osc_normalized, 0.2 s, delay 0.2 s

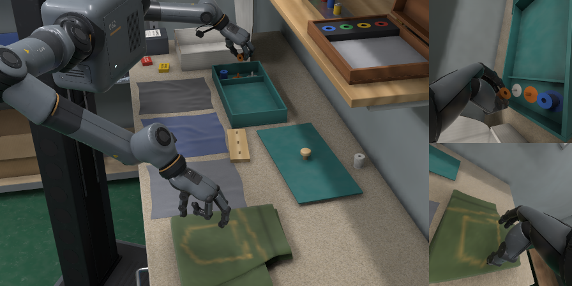R 467 -348 925, 0 -1 -100, 100 1 0, 80, tips 17 -2 123, 28 95 125, 6 95 125, -13 40 67. L 270 623 901, 8 41 -91, -98 20 0, 24, tips 17 -27 123, 25 -67 124, 6 -67 124, -13 -42 57. Base. Camera 869 -1372 1805, -29 80 -53, 95 32 -3

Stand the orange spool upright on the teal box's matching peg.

[0.000, 0.000, 0.000, 0.000, 0.000, 0.000, -0.66, 0.000, 0.000, 0.000, 0.000, 0.000, 0.000, 0.000, 0.000, 0.000, 0.000, 0.000, 0.000, 0.038, -0.064, -0.001, -0.122, 0.026, 0.052, 0.81, 0.000, 0.000, 0.000, 0.000, 0.000, 0.000, 0.000, 0.000, 0.000, 0.000, 0.000, 0.000, 0.000, 0.000, 0.000]
